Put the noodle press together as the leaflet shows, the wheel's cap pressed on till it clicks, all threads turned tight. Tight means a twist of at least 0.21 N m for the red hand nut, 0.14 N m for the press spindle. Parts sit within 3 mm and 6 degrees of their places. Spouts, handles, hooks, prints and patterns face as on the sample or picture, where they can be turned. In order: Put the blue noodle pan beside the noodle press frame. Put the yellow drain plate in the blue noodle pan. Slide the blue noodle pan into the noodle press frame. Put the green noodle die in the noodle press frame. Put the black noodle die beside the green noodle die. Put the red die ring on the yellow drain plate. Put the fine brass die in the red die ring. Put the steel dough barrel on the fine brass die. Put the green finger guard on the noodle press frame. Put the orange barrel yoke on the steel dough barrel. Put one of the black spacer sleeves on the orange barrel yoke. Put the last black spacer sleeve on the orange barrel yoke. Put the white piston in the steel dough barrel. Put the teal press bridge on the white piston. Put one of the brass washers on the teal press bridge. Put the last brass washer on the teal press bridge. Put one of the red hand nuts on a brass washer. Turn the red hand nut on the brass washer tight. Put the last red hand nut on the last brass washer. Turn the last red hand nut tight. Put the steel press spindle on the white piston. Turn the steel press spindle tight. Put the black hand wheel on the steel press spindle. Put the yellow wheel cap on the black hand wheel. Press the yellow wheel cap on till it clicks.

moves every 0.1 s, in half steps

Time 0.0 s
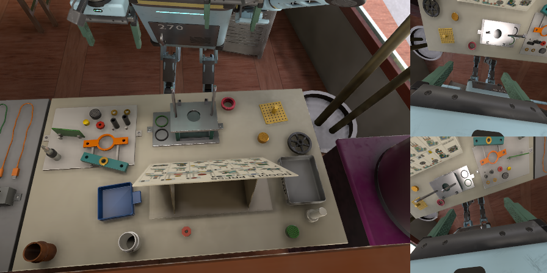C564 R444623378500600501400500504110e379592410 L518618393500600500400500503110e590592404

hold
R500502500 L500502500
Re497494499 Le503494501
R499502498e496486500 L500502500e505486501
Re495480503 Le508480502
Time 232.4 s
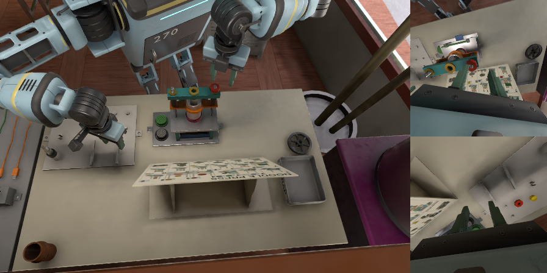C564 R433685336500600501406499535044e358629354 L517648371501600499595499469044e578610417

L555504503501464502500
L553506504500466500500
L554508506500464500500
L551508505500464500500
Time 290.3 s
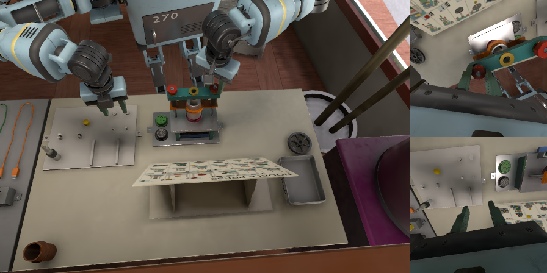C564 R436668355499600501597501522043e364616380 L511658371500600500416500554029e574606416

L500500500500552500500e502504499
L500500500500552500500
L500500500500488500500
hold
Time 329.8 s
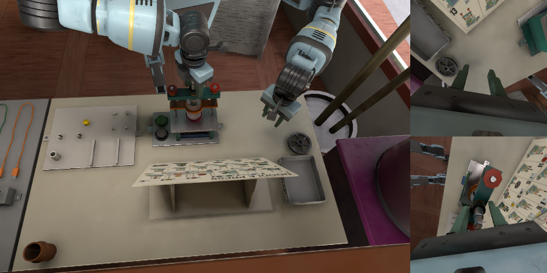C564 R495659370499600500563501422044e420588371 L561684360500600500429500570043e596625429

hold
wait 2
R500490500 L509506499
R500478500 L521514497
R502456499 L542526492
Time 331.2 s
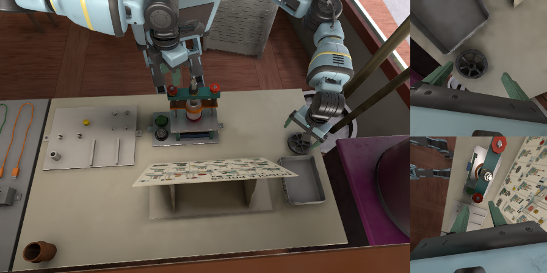C564 R476644368499600500561500421044e400584375 L594705354500600500429499570110e597636430

R418566494502502499500e420538502 L528522496
R419570496 L512516500
R421568495500502500500 L503510498
R421572495501504502500
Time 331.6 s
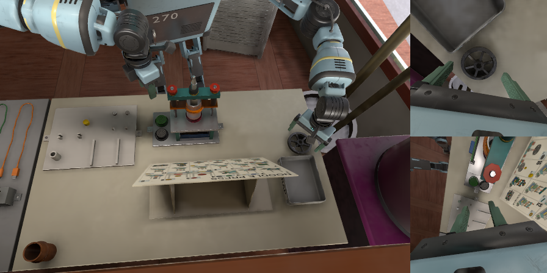C564 R458659367500600500560500420044e383593376 L598709353500600500429500570110e596638430

R423572494501504502500
R423570494 L502500499
R424568496500502500500e431566524
R428564495500504500500e435564528
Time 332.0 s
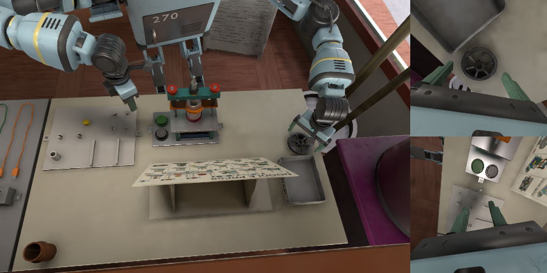C564 R441675366500600501558501418044e367606380 L598709353500600500429500570110e596638429

R435558496
R452544498
R471526498
R487512498
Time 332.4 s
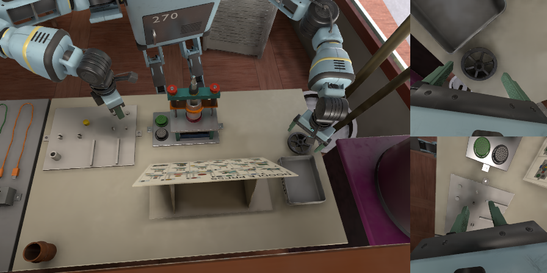C564 R430685365500600501557501418044e358614386 L598709353500600500429500570110e596638429

hold
hold
hold
L498510501
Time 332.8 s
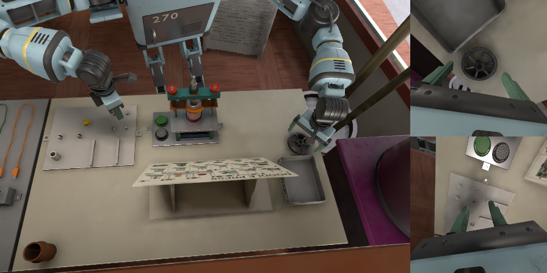C564 R430685365499600501557501418044e358615386 L598710353500600500429500570110e596638429

L498520501
L497530499
L497532499
L500530500
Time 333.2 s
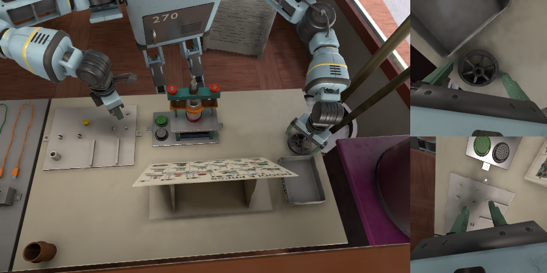C564 R430685365499600501557501418044e358615386 L597716353500600500429500570110e595642429

L500522500
L500512500
hold
hold
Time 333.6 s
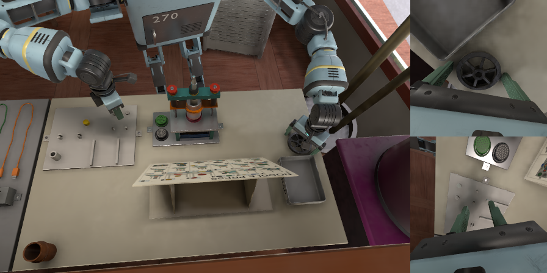C564 R430685365499600501557501418044e358615386 L597718353500600500429500570110e594643428

L500500500500500500460
L500500500500500500460
L500500500500500500460
L500500500500500500460
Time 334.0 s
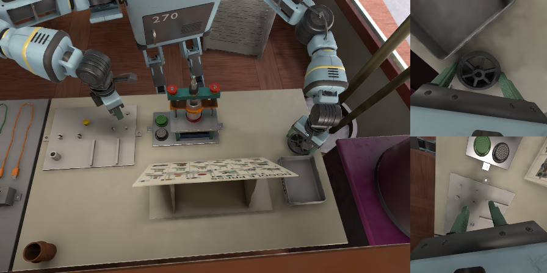C564 R430685365499600501557501418044e358615386 L597718353500600500429500570090e594643428

L500500500500500500490
L500500500500500500490
L500500500500500500490
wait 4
L500492500
L498482501
L488462503500498500500
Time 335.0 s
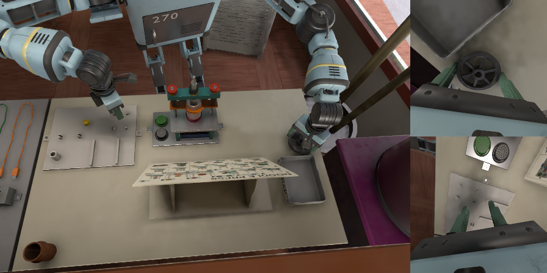C564 R430685365499600501557501418044e358615386 L597716353500600500429500570090e594642429

L475446505500496500500
L458430508500492500500e519458512
L444420511500492500500e516452512
L438416513500492500500e511454507
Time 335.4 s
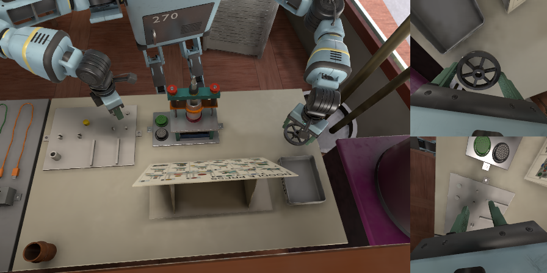C564 R430685365499600501557501418044e358615386 L587700355501600499425501566090e598634431

L434416510501492502500e504458502
L431420512501490502500e500462500
L431418512500490500500e495460496
L429422513502492499500e491462492
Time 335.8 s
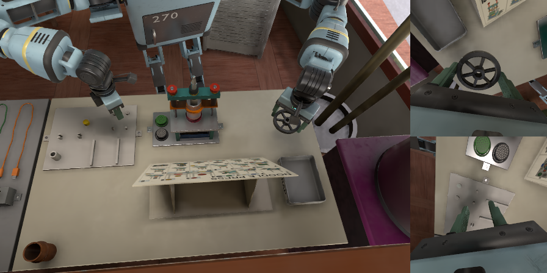C564 R430685365499600501557501418044e358614386 L572682358501600499421501561090e599625432

L426424513501492502500e486460487
L425426511501492502500
L425424511500492500500
L425430514500492500500
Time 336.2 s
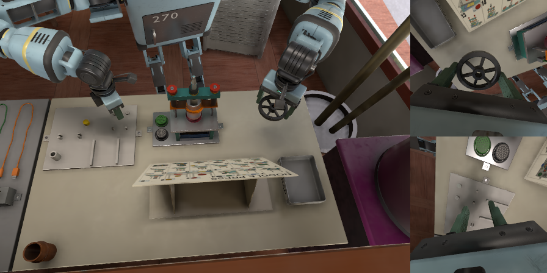C564 R430685365499600501557501418044e358614386 L555665361501600500417501556090e595617429

L422430513501492502500
L419432512501492502500
L419434512500492500500e462458478
L415436512500492500500e455456478
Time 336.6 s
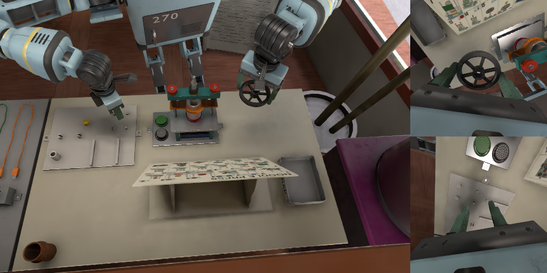C564 R430686365499600501557501418044e358615386 L538651364500600500414500550090e588608424

L413442513500492500500e451464475
L410446513500492500500e447466475
L410454513501492502500e442466476
L406460513501492502500e439468478
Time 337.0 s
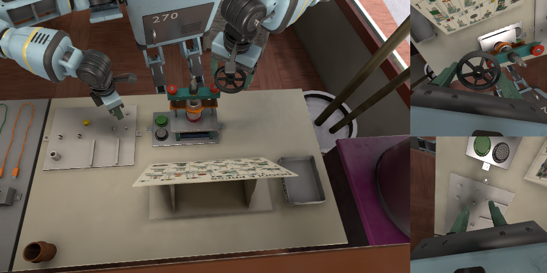C564 R430685365499600501557501418044e358615386 L517639366500600500411500545090e576600419

L402468515500492500500
L405480516500492500500
L413492513500492500500
L441502509
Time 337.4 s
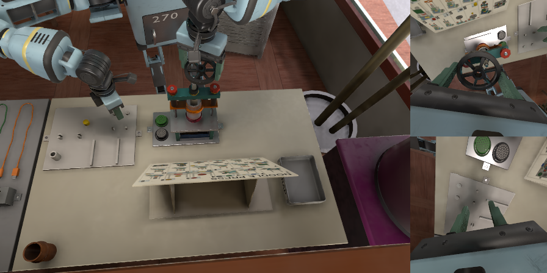C564 R430685365499600501557501418044e358614386 L498636370501600500408501539090e562596414

L466508506498498501500
L485512502499498503500
L494512501
L498506501
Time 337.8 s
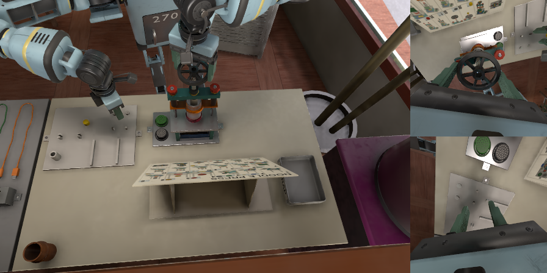C564 R430685365499600501557501418044e358614386 L494638370500600500408500538090e559597412

L498502501
hold
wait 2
L502502499
L502506499
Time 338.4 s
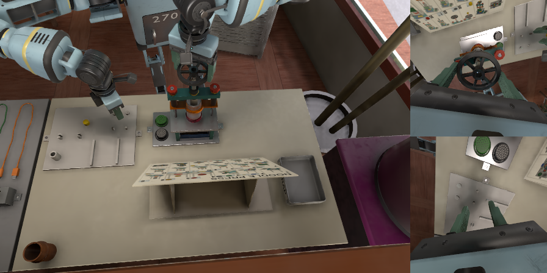C564 R430685365499600501557501418044e358614386 L494639370500600500408500539090e559597412

L500510500
L500512500e501496502
L500512500e501496502
L500510500e502504499
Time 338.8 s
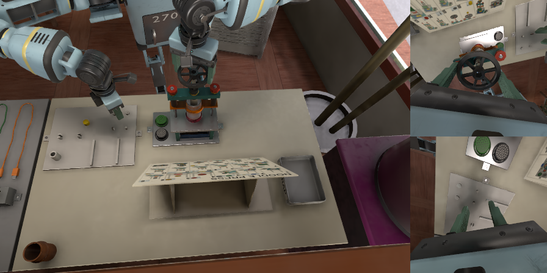C564 R430685365499600501557501418044e358614386 L494641370500600500408500539090e559597412

L500512500
L500510500
L500510500
L500512500
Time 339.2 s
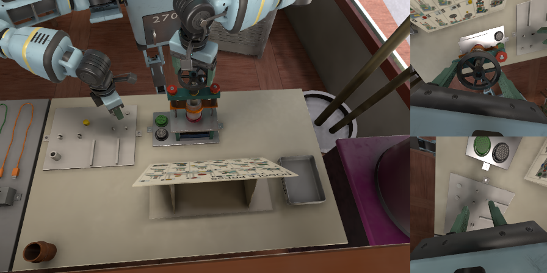C564 R430685365499600501557501418044e358615386 L494644370500600500408500539090e560599412

L500512500
hold
hold
hold
L500506500
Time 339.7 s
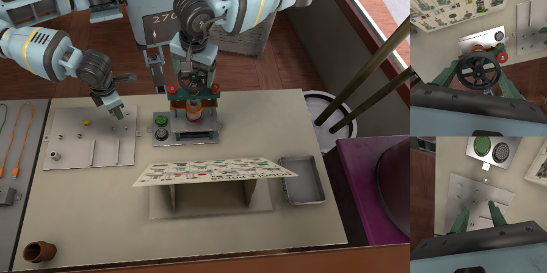C564 R430685365499600501557501418044e358615386 L494645370500600500408500538090e560599412

L500514500
L500516500
L500512500
hold
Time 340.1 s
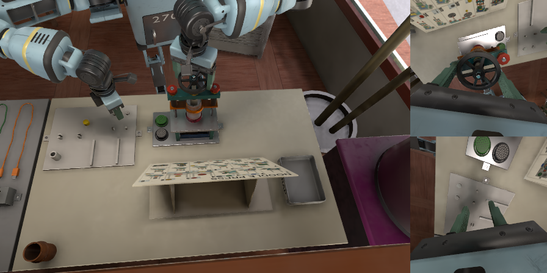C564 R430685365499600501557501418044e358615386 L494648370500600500408500539090e560601411

hold
L500500500
hold
L500500500500502500500
L500500500500518500500
L500500500500534500500
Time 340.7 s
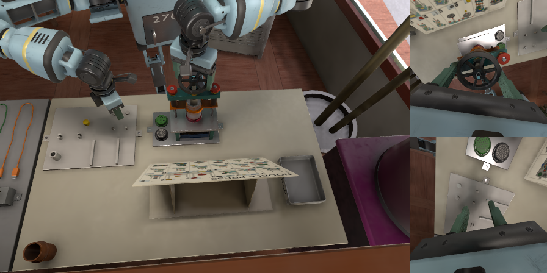C564 R430685365499600501557501418044e358615386 L494648370500600500410500544090e560602411

L500500500500540500500
L500500500499538498500
L500500500500524500500
hold
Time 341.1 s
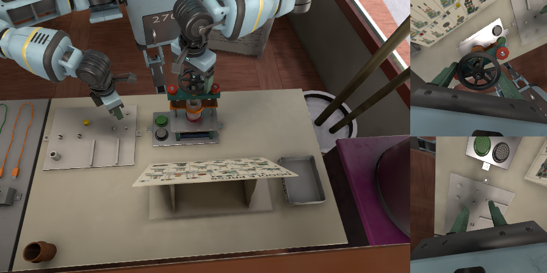C564 R430685365499600501557501418044e358615386 L494648370500600500421500562091e560603411

hold
L501500502500494500500e499490503
L501500502500480500500
L501500502500468500500
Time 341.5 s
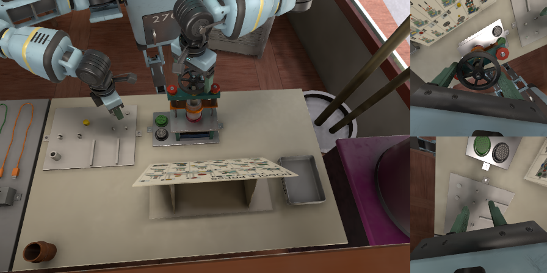C564 R430685365499600501557501418044e358614386 L494648370500600500418500557090e560602411

L500500500502466499500
L500500500502478499500
hold
hold
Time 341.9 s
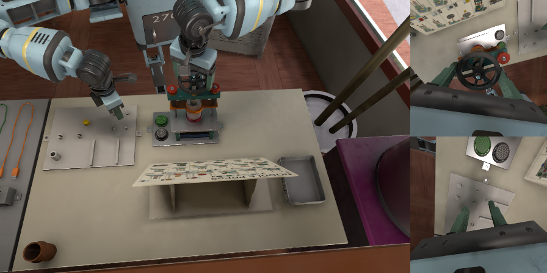C564 R430685365499600501557501418044e358614386 L494648370500600501410500543090e560601411

L500500500500500500516
hold
hold
hold
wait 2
